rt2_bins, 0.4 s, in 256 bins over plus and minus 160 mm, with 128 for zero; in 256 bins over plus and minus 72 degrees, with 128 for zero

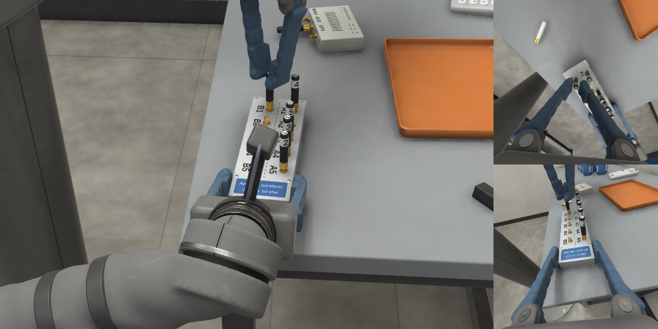R 404 -22 24, -28 86 -42, 95 31 0, 69. L 347 121 83, 0 1 -100, 91 -41 0, 13. Camera 694 -627 604, -35 69 -63, 90 45 -1

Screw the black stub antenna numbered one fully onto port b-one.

0 128 128 128 128 128 128 134 128 128 128 128 128 215 228
